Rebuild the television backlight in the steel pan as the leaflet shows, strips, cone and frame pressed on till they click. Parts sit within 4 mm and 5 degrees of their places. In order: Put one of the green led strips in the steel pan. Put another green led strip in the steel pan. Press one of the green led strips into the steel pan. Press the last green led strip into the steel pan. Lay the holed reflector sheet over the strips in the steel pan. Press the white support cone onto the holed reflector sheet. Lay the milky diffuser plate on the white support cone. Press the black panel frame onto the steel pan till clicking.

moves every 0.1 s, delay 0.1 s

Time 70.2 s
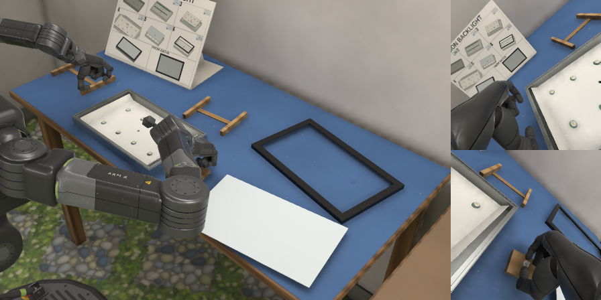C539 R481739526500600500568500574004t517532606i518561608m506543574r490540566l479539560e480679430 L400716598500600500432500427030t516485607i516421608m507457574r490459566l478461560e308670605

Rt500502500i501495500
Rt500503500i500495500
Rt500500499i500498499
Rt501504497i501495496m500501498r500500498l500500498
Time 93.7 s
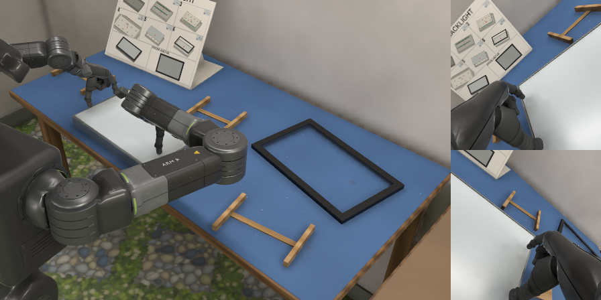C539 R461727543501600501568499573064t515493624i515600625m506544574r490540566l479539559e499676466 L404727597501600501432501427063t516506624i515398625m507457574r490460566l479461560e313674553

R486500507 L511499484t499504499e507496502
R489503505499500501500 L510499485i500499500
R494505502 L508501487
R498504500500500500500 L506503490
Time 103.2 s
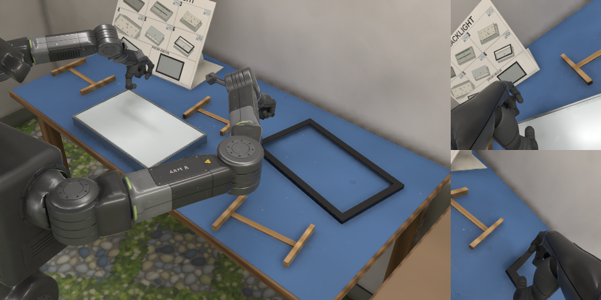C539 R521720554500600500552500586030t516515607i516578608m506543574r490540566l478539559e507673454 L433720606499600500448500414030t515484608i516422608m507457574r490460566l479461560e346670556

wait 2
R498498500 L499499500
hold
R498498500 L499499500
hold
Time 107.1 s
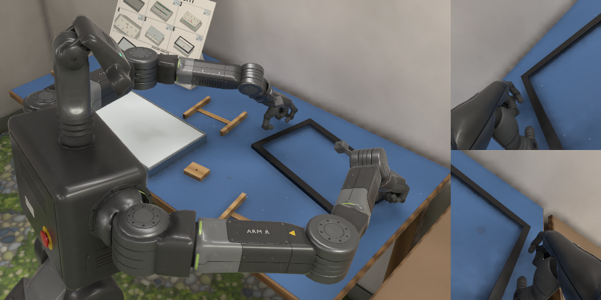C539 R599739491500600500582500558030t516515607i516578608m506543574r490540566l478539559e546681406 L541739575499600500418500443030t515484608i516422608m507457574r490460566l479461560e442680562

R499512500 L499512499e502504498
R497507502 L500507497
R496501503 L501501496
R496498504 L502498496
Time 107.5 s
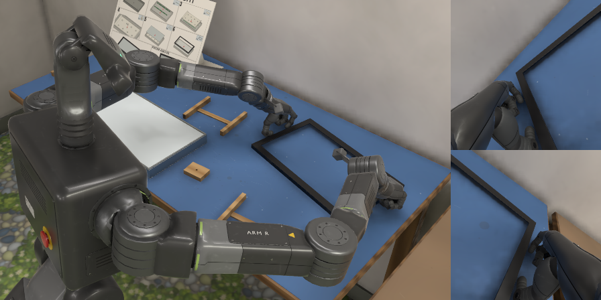C539 R599742492500600500582500558030t516515607i516578608m506543574r490540566l478539559e545683406 L541742574499600500418500443030t515484608i516422608m507457574r490460566l479461560e443681561

R496498504 L502499496
R497498503 L502499496
R497498503 L501499496
hold
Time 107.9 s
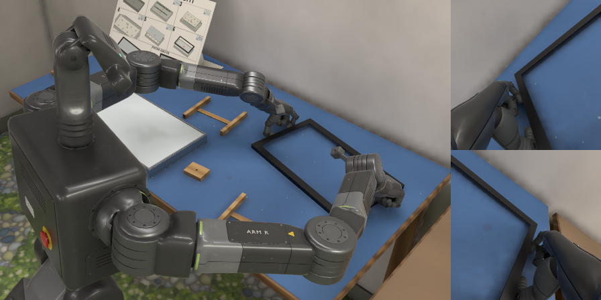C539 R598742493500600500582500557030t515515607i516578608m506543574r490540566l478539559e545683407 L542742573499600500418500442030t515484608i516422608m507457574r490460566l479461560e444681561

Lt501500499
hold
Rt502500500 Lt502501499
hold
R497495502 L501495497t503501500
R497488503 L501488496
R495475503500500500500t502500500 L500476496
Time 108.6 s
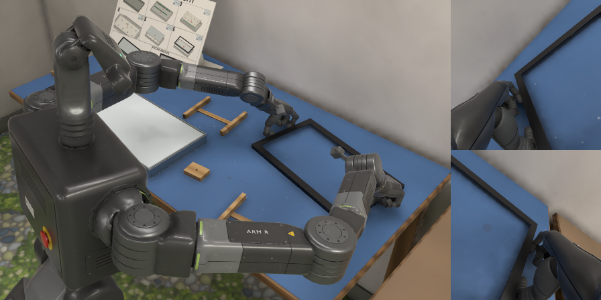C539 R598742493500600500582500557030t515516607i516578608m506543574r490540566l478539559e545682407 L542742573499600500418500442030t515484607i516421608m507457574r490460566l479461560e444681561

R491463502i500500499 L497463496500501499500
R480459501500501500500t503500500 L489459496500503499500t503501500
R465465498500503500500 L478465497500504500500e479482513
R452477496500504500500 L469477497500505500500e470486516
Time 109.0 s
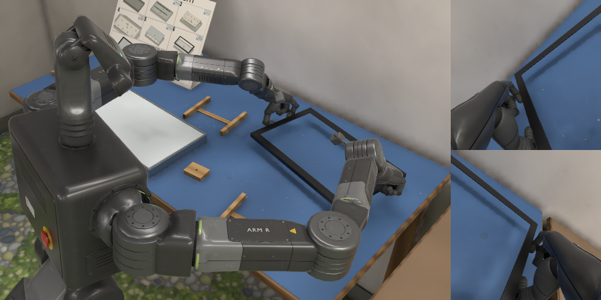C539 R594728492500600500583500556030t515516607i516579607m506544574r490540566l478539559e546676403 L539728573500600501417500444030t515484607i516421608m507457574r490460566l479461560e438674565

R445488495500505500500t504499500 L464488497499506500500t504501500
R442496495500505501500 L462496497499507500500
R442498496500505501500i500499500 L463497498499506500500
R441499495500505501500 L462498497500506501500
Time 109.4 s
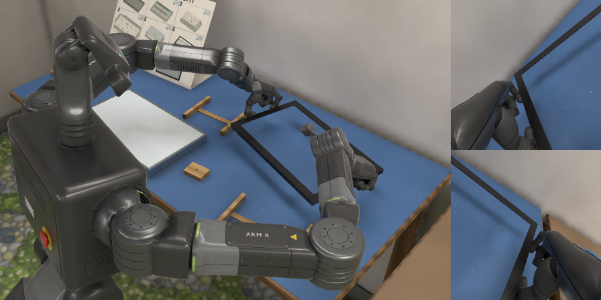C539 R575724489501600500587499550030t515516607i516579607m506544574r490540566l478539559e546675397 L526725573500600501414501449030t515485607i516421608m507457574r490460566l479461560e426673570

R441498495500505500500t505499500 L462498496500507501500
R444498495500505500500 L464498496500506500500
R447499496500504501500 L466498496499506500500t504501499i500501499
R456499497499503501500t505499500 L473499495499505500500t505501499
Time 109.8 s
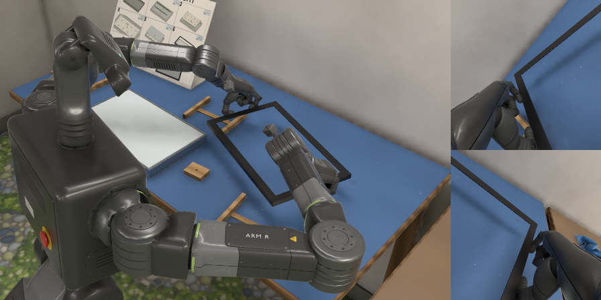C539 R553724486501600501590499543030t515516607i516578607m506544574r490540566l478539559e546675397 L510724574500600501410500456030t515485607i516421608m507457574r490460566l479461560e409673574

R468499498499503500500 L481498495500504500500
R481499500t506499500 L490498495e491496500
R490499501
hold
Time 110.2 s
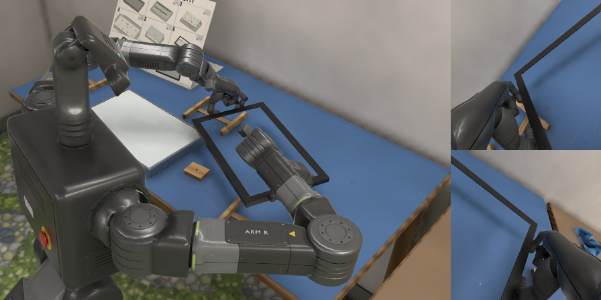C539 R540724485501600500592499539030t515515607i516578607m506544574r490540566l478539559e546676401 L501724574500600501408500460030t515484607i516422607m507457574r490460566l479461560e400673574

Ri500500501
R498498502
L501498494t505501499 B500501501
B497506509
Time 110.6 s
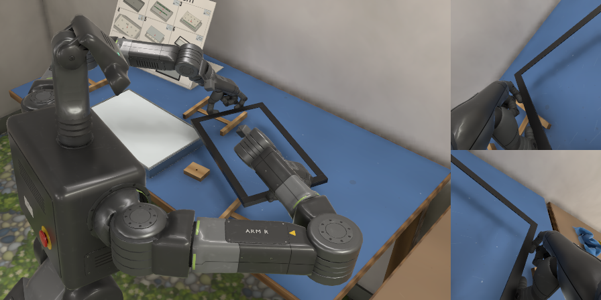C539 R539724484500600500592500539030t515515607i516578608m506544574r490540566l478539559e546676401 L501724574500600501408500461030t515484607i516422607m507457574r490460566l479461560e400672574

Li500501500 B491515523
Ri500500499 B485525539
Rt506500499 Lt506502499 B479534552
Li500501500 B476540561
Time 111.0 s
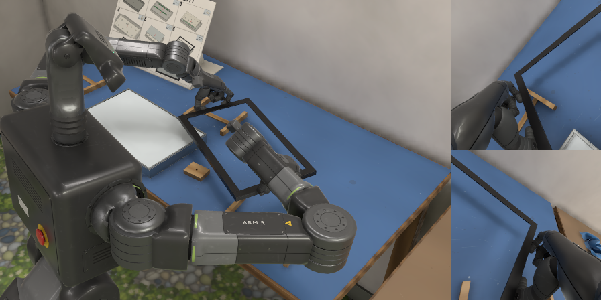C539 R527725498500600500588500547030t515515607i516578608m506544574r490540566l478539559e539675419 L481724583499600501412500453030t515484607i516422607m507457574r490460566l479461560e374672575

B474544566
B473544568
Rt507499500 B474541563
Ri500499500 B478535555
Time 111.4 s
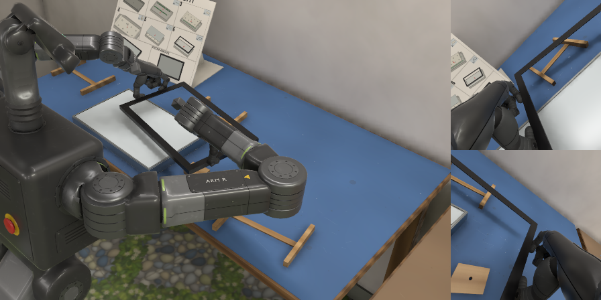C539 R492724526501600500577500564030t515516607i516579608m506544574r490540566l478539559e520675451 L429725601500600500423500436030t516484607i516422607m507457574r490460566l479461560e327672571

Rt507498500 B483528543
B489519529
Rt507499499 B495508513
hold
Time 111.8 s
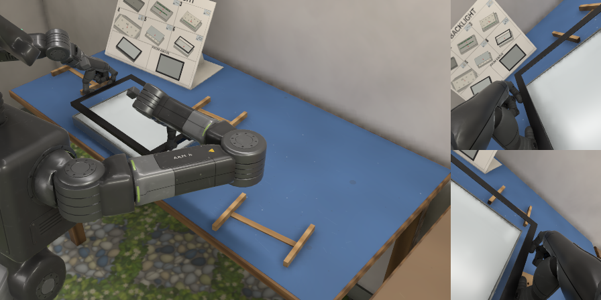C539 R469724538501600500569499572030t516515607i516578608m506544574r490540566l478539559e509676463 L399724605500600501431501428030t516484607i516422607m507457574r490460566l479461560e307672565

hold
hold
Lt506502499
hold
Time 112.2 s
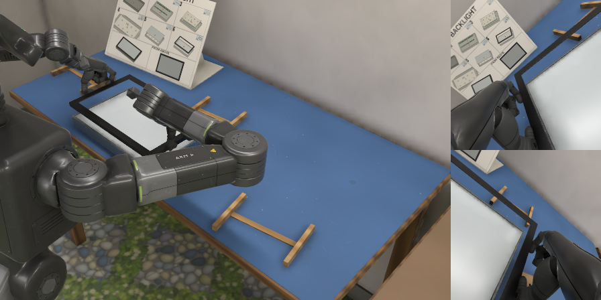C539 R471725538500600500569500573030t516516607i516578608m506544574r490540566l478539559e510676463 L400724605499600501431500428030t516484607i516422607m507457574r490460566l479461560e307672565

hold
hold
Rt506498499
hold
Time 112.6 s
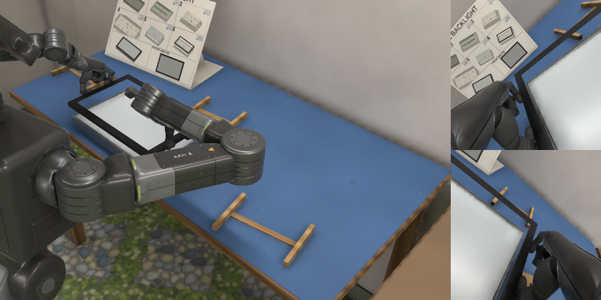C539 R470724538501600500569500573030t516516607i516578608m506544574r490540566l478539559e509675463 L399724605500600501431500428030t516485607i516422607m507457574r490460566l479461560e307672565

hold
R497505501 L502505495
R496512501 L501512496i500500501
R496516501t505498499 L500516496
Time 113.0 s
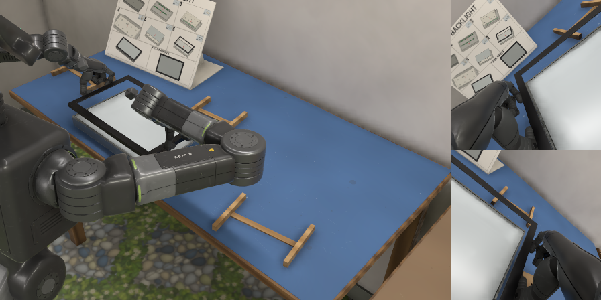C539 R470727538501600500569500573030t516516607i516578608m506544574r490540566l478539559e509677463 L399727605500600501431500428030t516485607i516422608m507457574r490460566l479461560e306673565

R496514501 L501514497
R497509501i500499499 L502509496
Lt505502499
Li500500499
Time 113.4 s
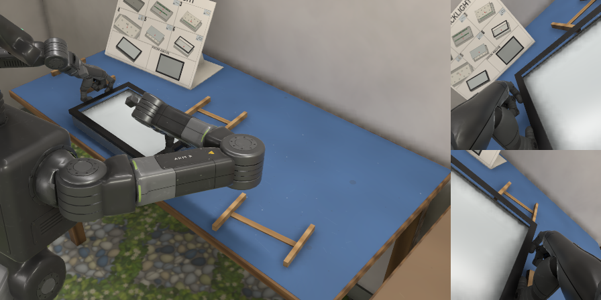C539 R470731538500600500569500573030t516515607i516578607m506544574r490540566l478539559e509679464 L399731605500600501431500428030t516485607i516422608m507457574r490460566l479461560e306675565

Rt504499499
Lt504501499
R498499501501500500500 L502499496
R499501501 L501501497
R499503501t504499499i500500501 L501503497500499499500
R499504501 L502504497t503502499
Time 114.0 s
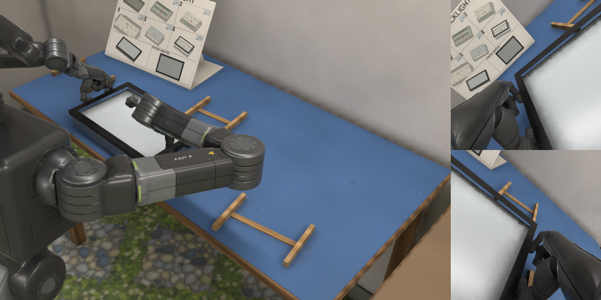C539 R470732538500600500569499573030t516515607i516578607m506544574r490540566l478539559e509680463 L398732605500600501431500428030t516484607i516421608m507457574r490460566l479461560e306675565

R499504500 L502503497
R498504500t503499499 L502503497
R498503500 L502503497
R499503500 L502503498
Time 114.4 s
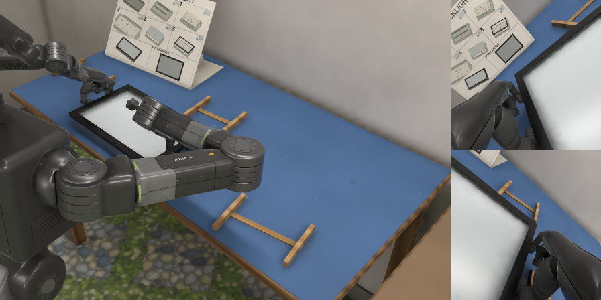C539 R470734538500600500569499573030t516516607i516578608m506544574r490540566l478539559e509681464 L398734605500600501431501427030t516485607i516422608m507457574r490460566l479461560e306676565

R499502500i500501500 L502502498t502501499
R499502500 L502501497
R499501500 L502500497
Rt502498500
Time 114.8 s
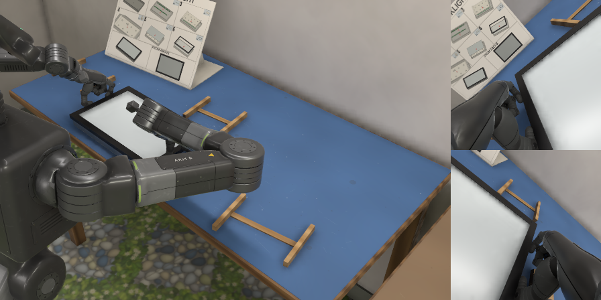C539 R470736538501600500569499573030t516516607i516579608m506544574r490540566l478539559e509681463 L398736605500600501431501427030t516485607i516421608m507457574r490460566l479461560e306677565

hold
L502499497
Ri500500499
R498499500
R496500502 L504500495
R494501504 L506501493
R494503504t503500499i500499500 L506503493
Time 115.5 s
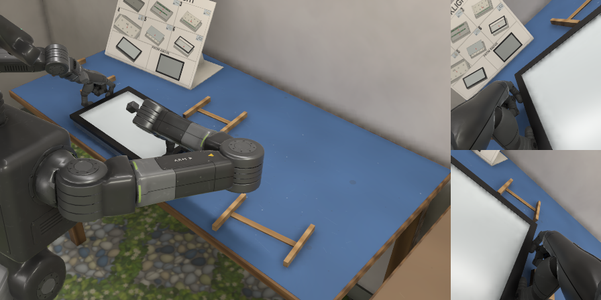C539 R470736538501600500569499573031t515515607i516579607m506544574r490540566l478539559e509681464 L399736605500600501432501427030t515484607i516421607m507457574r490460566l479461560e306677565

R495505503 L506505494500501500500i501501500
R495507503 L506507494
R495509503t505499500 L506509494
R495509503t506499500i500499501 L506510494t505502500
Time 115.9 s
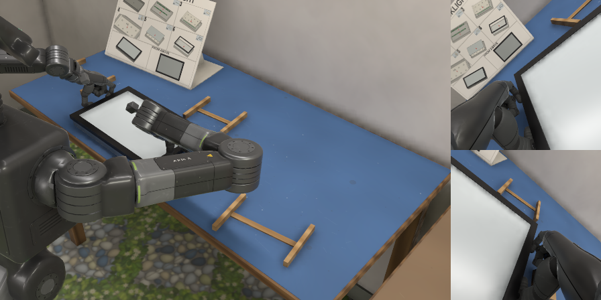C539 R469737539501600501570499572030t513516607i516579607m506544574r490540566l478539559e508682464 L399737605501600501432502427030t514484607i516422607m507457574r490460566l479461560e307678565

R495508503
hold
Rt506499500 L505505493
Rt507498500 Lt505502500
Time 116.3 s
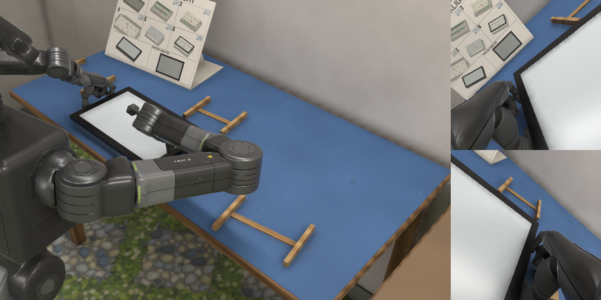C539 R470738539501600501570498572030t514516607i516579607m506544574r490540566l478539559e508683464 L399738605501600501432502426030t514485607i516422607m507457574r490460566l479461560e307678565

hold
Ri500499502 Lt506502500
R495501502t507499500 L504503494i500500501
R498497499 L502498497
R500494497t508494504i500503507 L500495499t506506504i500496508
R501492496t507493505i500504507 L498493500t505507504i499495508
R502491495t505493505 L496491501t504506504i500495507
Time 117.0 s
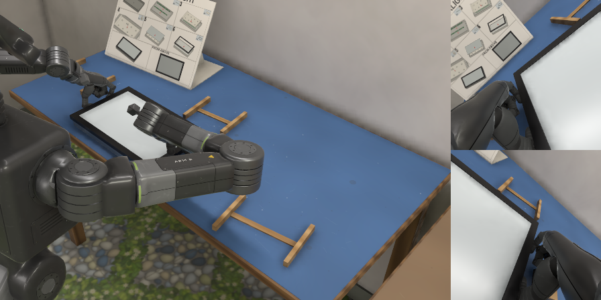C539 R470737538500600501569499573033t517514609i515580613m506544574r490540566l478539559e509682463 L399737606501600500431501427034t517487609i516419612m507457574r490460566l479461560e306677565

R503492494t503494503i499501500 L494492502t502505503i500499501
R503492495t502496502 L495491502t500503503i500501499
R502489497500500500500t497500501 L498489501t497499502i500501498
R502480498t494503500i500500499 L499481499t496497500e499490500
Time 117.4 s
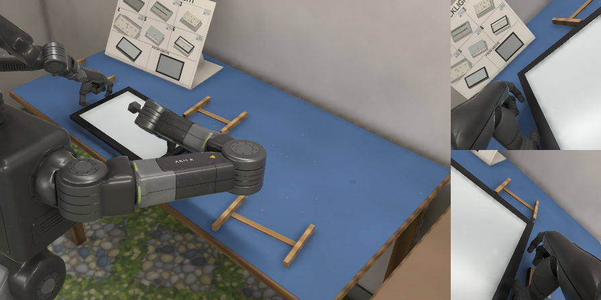C539 R471734536500600501569499573041t521507613i515582614m506544574r490540566l478539559e510680461 L397734606500600501431501427041t520493613i515417615m507457574r490460566l479461560e305676564

R502469496t494504499 L498472497t496496499
R502459492 L492463493
R504455486 L484461487t499499499
R506456481 L477462482
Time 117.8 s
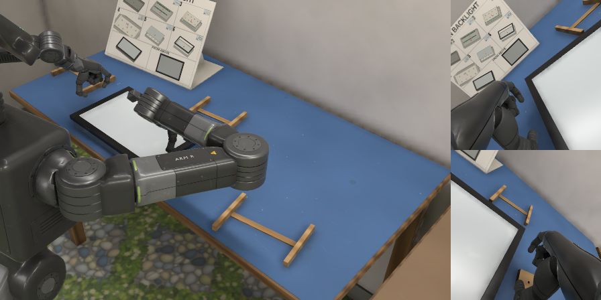C539 R472721534500600501569499573037t515511613i515582614m506544574r490540566l478539559e511672458 L394722605500600501431501427037t515489613i515417614m507457574r490460566l479461560e301671562

R507461478 L472466478
R506468481 L471471477
R504478486 L473475479
R502488492 L478480483
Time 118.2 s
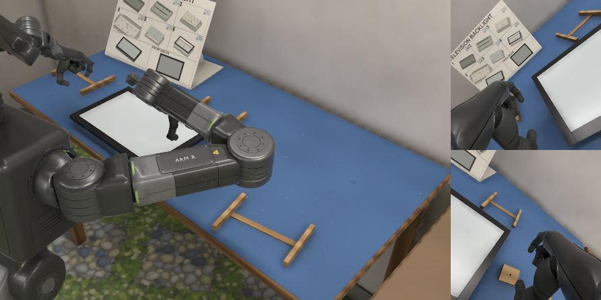C539 R475707527500600501569499573037t515511613i515582614m506544574r490540566l478539559e513667452 L385710597501600501431501427037t515489612i515417614m507457574r490460566l479461560e292668557

R501495496 L485486488499500501500
R501498499499500500500 L492492493
L497496496
hold
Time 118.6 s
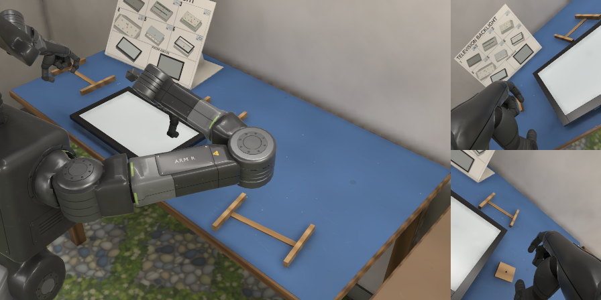C539 R475704525500600500569499573037t515511613i515582614m506544574r490540566l478539559e514665451 L378704592500600501431501427037t515489612i515417614m507457574r490460566l479461560e286667552

hold
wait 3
R501500498 L501498499
hold
hold
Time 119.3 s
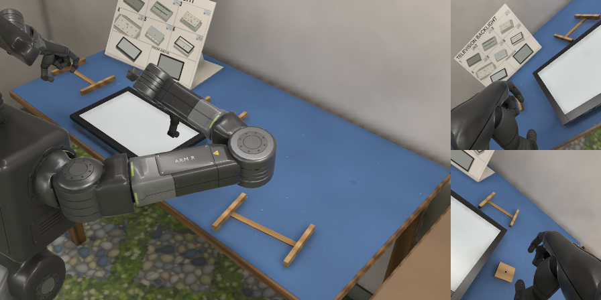C539 R475704525500600500569500573037t515511613i515582614m506544574r490540566l478539559e514665451 L378704592500600500431500427037t515489612i515417614m507457574r490460566l479461560e286667552

hold
hold
hold
hold
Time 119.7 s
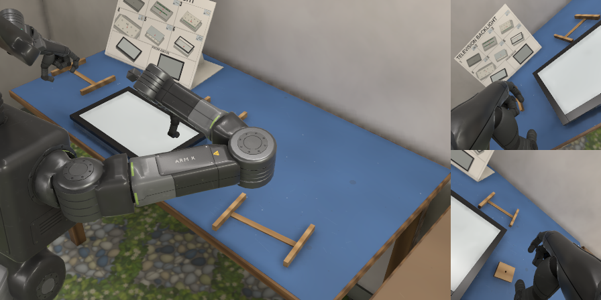C539 R475704525500600500569500573037t515511613i515582614m506544574r490540566l478539559e514666451 L378704592500600500431500427037t515489612i515417614m507457574r490460566l479461560e286667552

hold
hold
hold
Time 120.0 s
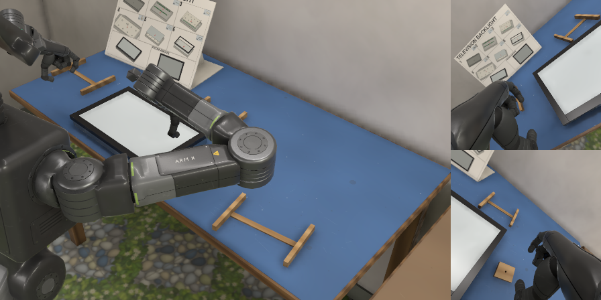C539 R475704525500600500569500573037t515511613i515582614m506544574r490540566l478539559e514666451 L378704592500600500431500427037t515489612i515417614m507457574r490460566l479461560e286667552

hold
hold
hold
hold
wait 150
done
